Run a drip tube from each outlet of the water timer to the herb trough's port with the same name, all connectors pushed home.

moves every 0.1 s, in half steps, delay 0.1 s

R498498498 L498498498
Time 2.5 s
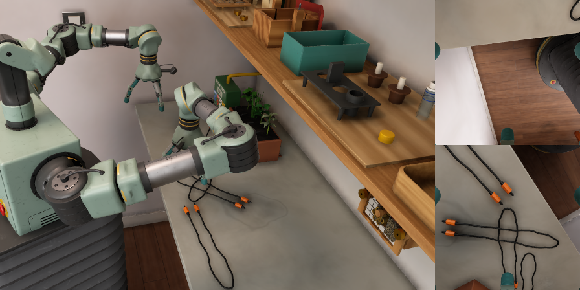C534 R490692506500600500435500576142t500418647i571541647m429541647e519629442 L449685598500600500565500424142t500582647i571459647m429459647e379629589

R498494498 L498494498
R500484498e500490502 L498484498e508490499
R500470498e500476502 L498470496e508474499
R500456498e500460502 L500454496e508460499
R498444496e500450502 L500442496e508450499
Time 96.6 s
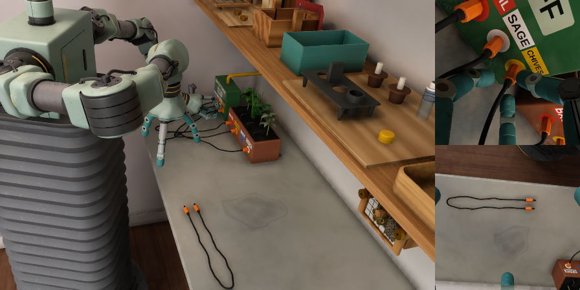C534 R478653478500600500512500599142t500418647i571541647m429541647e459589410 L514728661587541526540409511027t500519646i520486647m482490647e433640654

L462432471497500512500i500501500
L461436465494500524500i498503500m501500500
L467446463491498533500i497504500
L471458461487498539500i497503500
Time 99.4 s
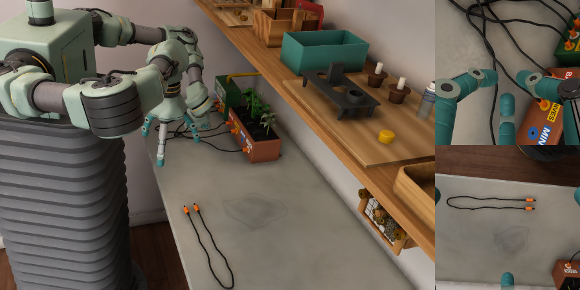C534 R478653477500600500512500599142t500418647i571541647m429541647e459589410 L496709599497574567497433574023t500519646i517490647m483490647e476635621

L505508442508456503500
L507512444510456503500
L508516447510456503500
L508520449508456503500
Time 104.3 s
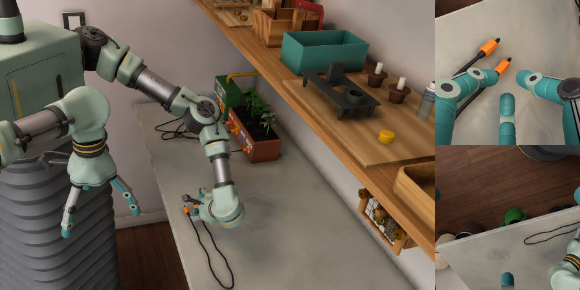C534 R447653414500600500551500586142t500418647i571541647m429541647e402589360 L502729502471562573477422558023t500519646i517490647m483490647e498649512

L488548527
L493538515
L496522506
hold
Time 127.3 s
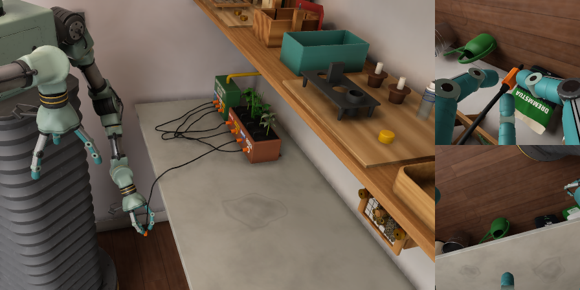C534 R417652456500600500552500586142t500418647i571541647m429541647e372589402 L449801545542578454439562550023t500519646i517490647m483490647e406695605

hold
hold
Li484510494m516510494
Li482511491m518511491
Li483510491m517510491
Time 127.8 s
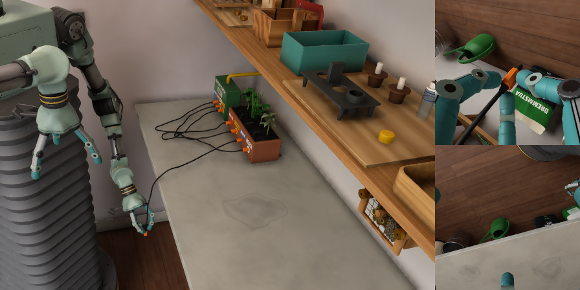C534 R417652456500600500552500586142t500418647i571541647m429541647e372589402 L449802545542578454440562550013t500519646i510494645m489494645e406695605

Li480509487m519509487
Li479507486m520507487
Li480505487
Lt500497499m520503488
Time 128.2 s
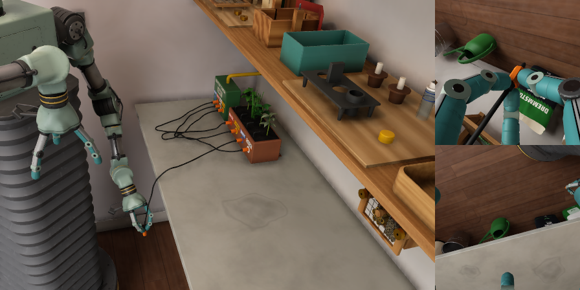C534 R417652456500600500552500586142t500418647i571541647m429541647e372589402 L449802545542578454440562550010t500521647i509500643m491500643e406695605

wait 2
L492480501500500498500
L482460502
L472440504502500500500e539462557
L467428505504500504500e547456560
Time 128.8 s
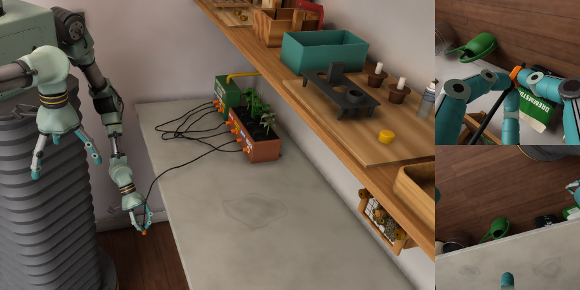C534 R417652456500600500552500586142t500418647i571541647m429541647e372589402 L447798545543578454440562550010t500521647i509500643m491500643e409692611

L469422505507502509500
L471422506511502513500
L475424506515502517500
L477424506518502520500
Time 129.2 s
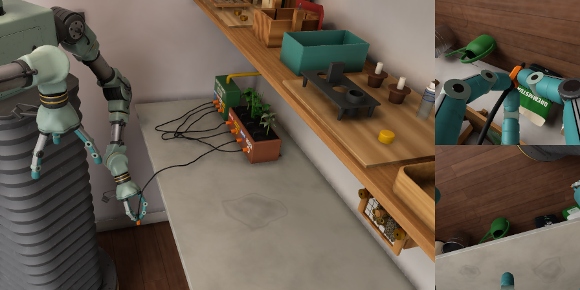C534 R417652457500600500552500586142t500418647i571541647m429541647e372589402 L443786546539581457438558553010t500521647i509500643m491500643e416686618

L481420506522504522500
L483414509524506524500e579446511
L485408511526508528500
L487402515528508528500
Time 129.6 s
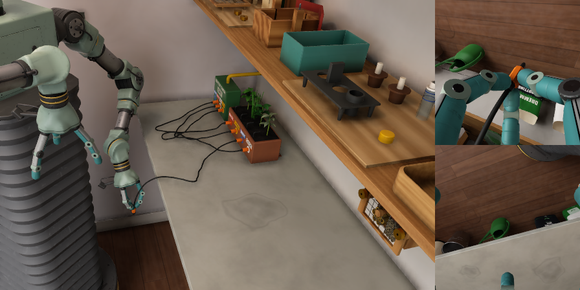C534 R417652456500600500552500586142t500418647i571541647m429541647e372589402 L439772548528590467433542561010t500521647i509500643m491500643e428677623

L489398515530510529500
L489396515530512529500
L489396515532514529500
L489396515532516527500
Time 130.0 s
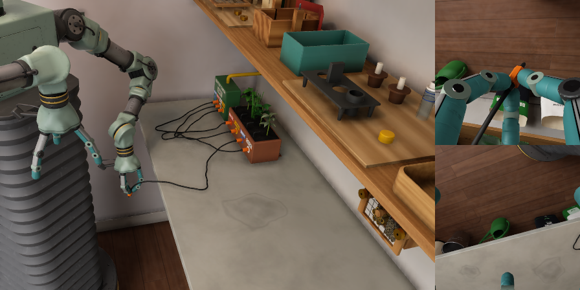C534 R417652457500600500552500586142t500418647i571541647m429541647e372589402 L437755551510598483432519570010t500521647i509500643m491500643e440666624

L493396517532518525500
L496398522532520525500
L503402530530522523500
L509410541530524521500
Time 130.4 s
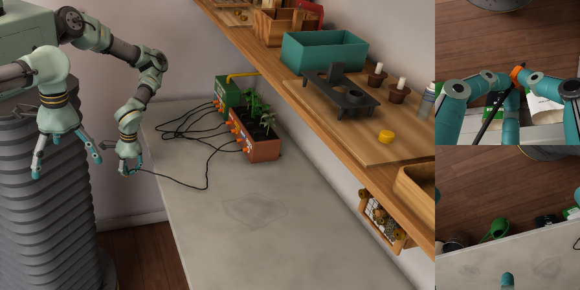C534 R417652456500600500552500586142t500418647i571541647m429541647e372589402 L435737555493600502439494579010t500521647i509500643m491500643e450658620

L520422552531524519500
L529434561531526517500
L536446571529528514500
L542456576529532512500
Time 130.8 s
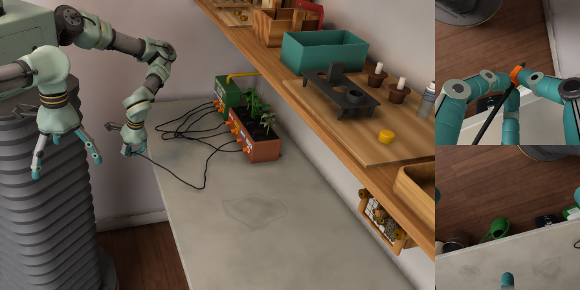C534 R417652456500600500552500586142t500418647i571541647m429541647e372589402 L437723565484596522454473584010t500521647i509500643m491500643e458648619

L544466580527534510500
L545472582526534506500
L545478586526536504500
L543480588524536504500
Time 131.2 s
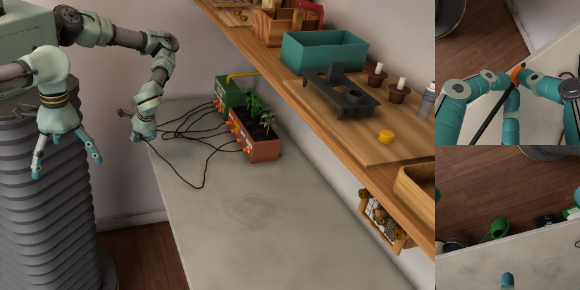C534 R417652457500600500552500586142t500418647i571541647m429541647e372589402 L445716579484590541474456586010t500521647i509500643m491500643e459641622

L543486588522538502500
L541490590520538500500
L539496592518540498500
L538500594516542497500
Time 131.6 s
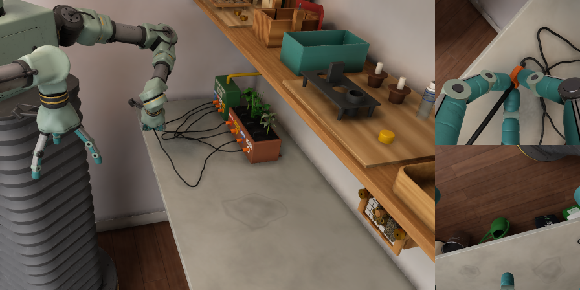C534 R417652457500600500552500586142t500418647i571541647m429541647e372589402 L454713595494583555494444583010t500521647i509500643m491500643e457636627

L536504595516542497500
L536504597514542497500
L536506597512542495500
L536504597510542495500
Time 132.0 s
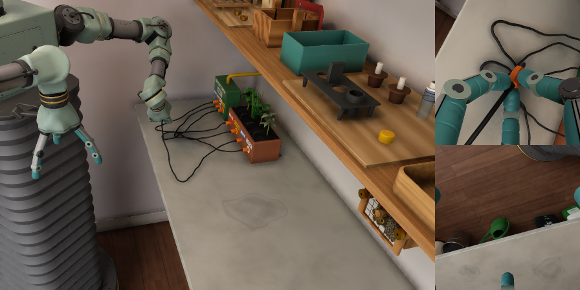C534 R417652457500600500552500586142t500418647i571541647m429541647e372589402 L461714613510577563514437576010t500521647i509500643m491500643e450632636

L536506597508544495500
L536504599506544495500
L538504601506544495500
L538504601506544495500
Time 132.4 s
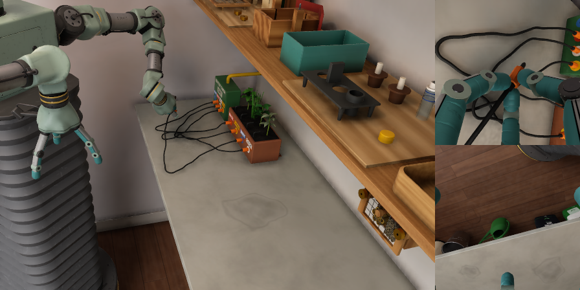C534 R417652457500600500552500586142t500418647i571541647m429541647e372589402 L469716631528573562531432566010t500521647i509500643m491500643e442625645

L540504602504544496500
L540502602502546496500
L540502604502546496500
L538502603502546496500
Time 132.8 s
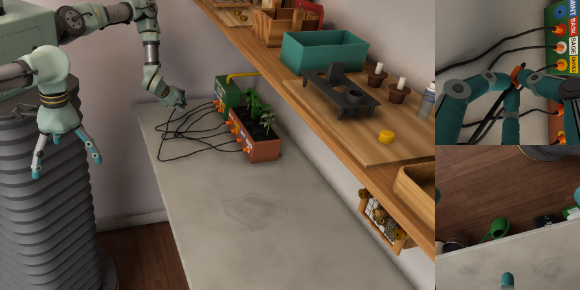C534 R417652457500600500552500586142t500418647i571541647m429541647e372589402 L477717649546570555546429554010t500521647i509500643m491500643e436615651

L538504601500544498500
L538502597500542498500
L537506587500538498500
L534508579500536500500
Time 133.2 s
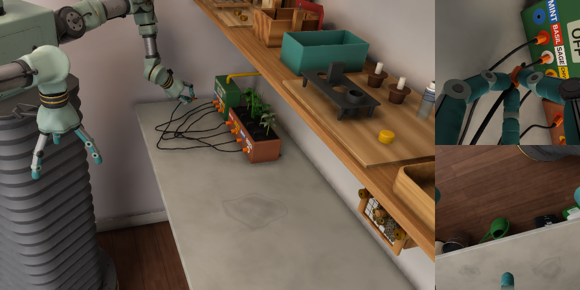C534 R417652457500600500552500586142t500418647i571541647m429541647e372589402 L485718667560569541557428539010t500521647i509500643m491500643e432610653

L534512569500532500500
L535516565500528500500
L537524557500524500500
L540528551500520500500
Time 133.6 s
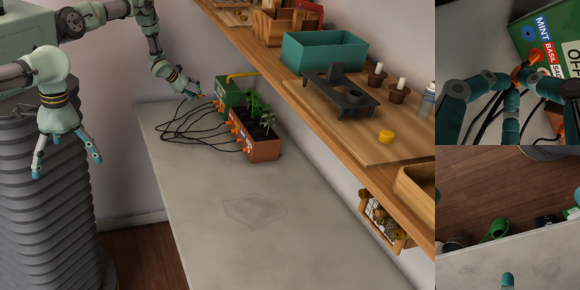C534 R417652457500600500552500586142t500418647i571541647m429541647e372589402 L492721680567569528563427526010t500521647i509500643m491500643e433613653

L537532537
L532530525
L519518512
L508506505
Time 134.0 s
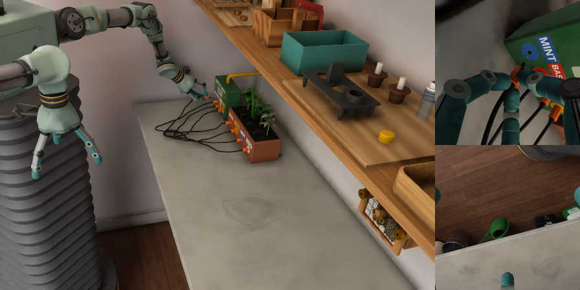C534 R417652457500600500552500586142t500418647i571541647m429541647e372589402 L499727688569569522566428521010t500521647i508500643m491500643e436624650

hold
hold
hold
hold
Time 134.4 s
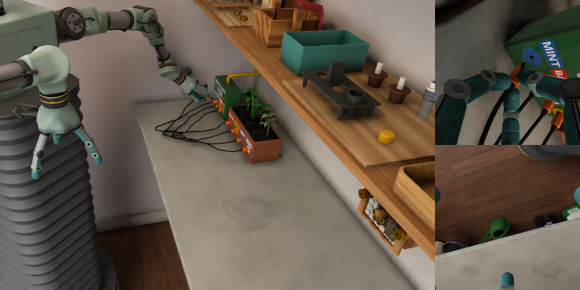C534 R417652457500600500552500586142t500418647i571541647m429541647e372589402 L500728689569569522566427521010t500521647i509500643m491500643e437626649

hold
L498496498
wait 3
L504498502505502486500
L510502505508504475500
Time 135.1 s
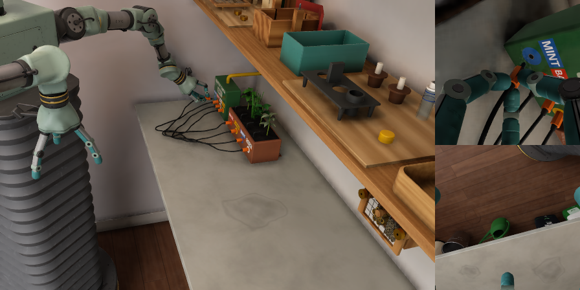C534 R417652457500600500552500586142t500418647i571541647m429541647e372589402 L500728689569569522566427521010t500521647i509500643m491500643e437626649

L514504505508504477500
L516500505505502484500
hold
hold
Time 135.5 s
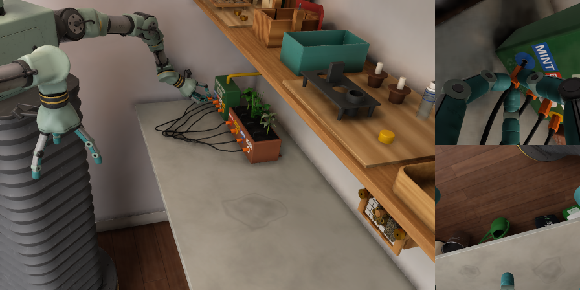C534 R417652457500600500552500586142t500418647i571541647m429541647e372589402 L503729690577559523557419516010t500521647i509500643m491500643e437632647

hold
hold
hold
L504498502
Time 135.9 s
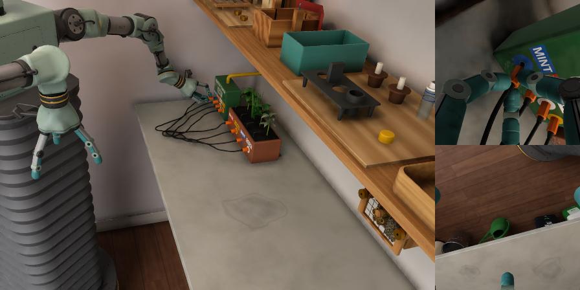C534 R417652457500600500552500586142t500418647i571541647m429541647e372589402 L503729690578558523556419516010t500521647i508500643m491500643e437633647

L508498505
L511494507
L513492507
L518490505500500498500
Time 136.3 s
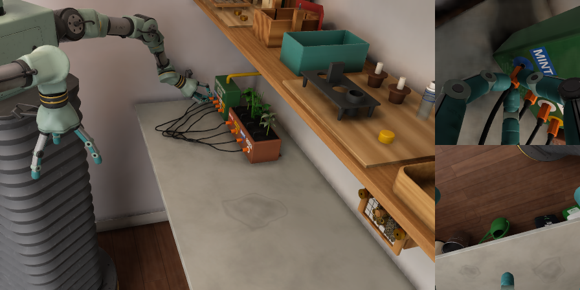C534 R417652457500600500552500586142t500418647i571541647m429541647e372589402 L504729690578558523556419516010t500521647i508500643m491500643e437634647

L518492505500500494500
L518492505505500486500e507526487
L518494505508500479500
L520494506508500475500
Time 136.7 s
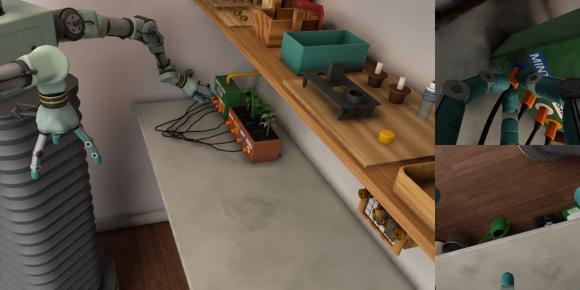C534 R416652456500600500552500586142t500418647i571541647m429541647e372589402 L505728691580555524553417515008t500519646i508498643m491498643e437637645

L522494506508500473500
L527488508506500476500
L531484511505500484500
L531480511
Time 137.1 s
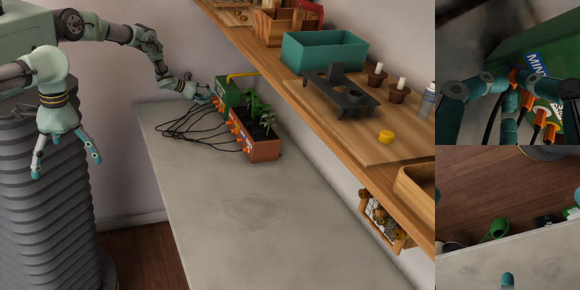C534 R417652457500600500552500586142t500418647i571541647m429541647e372589402 L507729691586545525543411512008t500518646i508497643m491497643e436644643

hold
L529482510
hold
hold
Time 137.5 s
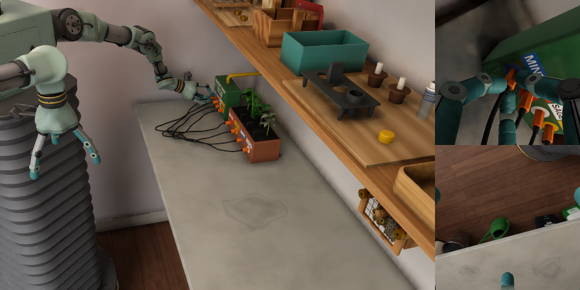C534 R416652456500600500552500586142t500418647i571541647m429541647e372589402 L507728691586543525542410511009t500518646i508495643m491494643e436645643

L521490508
L514496505
L502502502
L492508497
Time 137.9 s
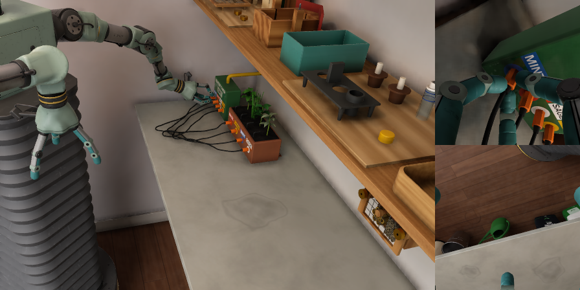C534 R416652456500600500552500586142t500418647i571541647m429541647e372589402 L507729691587543525541410511009t500518646i508496643m491495643e436645643

L490506497
hold
hold
Lt500497499m519503489
